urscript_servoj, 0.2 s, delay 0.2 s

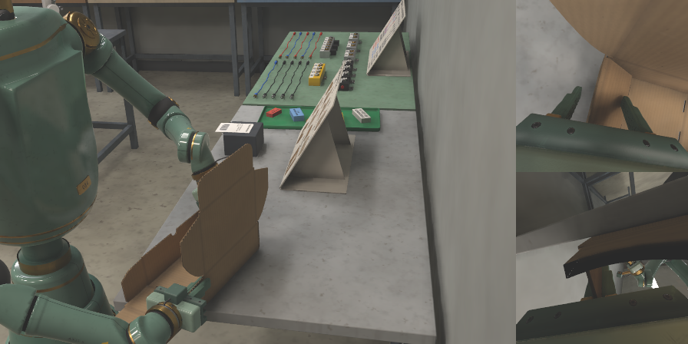R joints 24 31 -41 62 -58 70 -137, 461 -134 58, 26 96 -8, -96 27 1, 3. L joints 36 28 -59 104 51 -92 73, 463 100 60, 42 -13 -90, -25 -97 2, 71. Torso joints 395. Base. Camera 806 -1053 805, -20 87 -45, 98 21 -4
servoj([0.4176, 0.5423, -0.7146, 1.0845, -1.0120, 1.2202, -2.3836]) # right
rq_move(249) # right
servoj([0.6207, 0.4851, -1.0302, 1.8239, 0.8814, -1.6047, 1.2754]) # left
rq_move(90) # left
set_torso([0.395])
set_base([0.000, 0.000, 0.0000])

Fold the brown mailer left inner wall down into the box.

servoj([0.4199, 0.5436, -0.7167, 1.0831, -1.0150, 1.2254, -2.3885]) # right
rq_move(255) # right
servoj([0.5944, 0.4834, -1.0456, 1.7642, 0.7864, -1.4820, 1.2306]) # left
rq_move(194) # left
set_base([0.000, 0.000, 0.0004])
